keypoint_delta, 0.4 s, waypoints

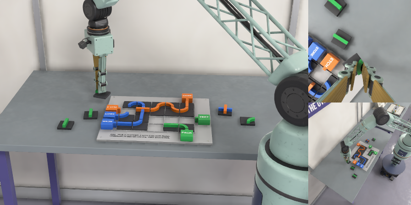R -226 838 1806, -2 100 2, -45 -2 89, 16. Base. Camera 926, 0 45 89, 100 0 0

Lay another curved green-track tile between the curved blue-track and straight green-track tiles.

R582500429488500509520501484 B500500500
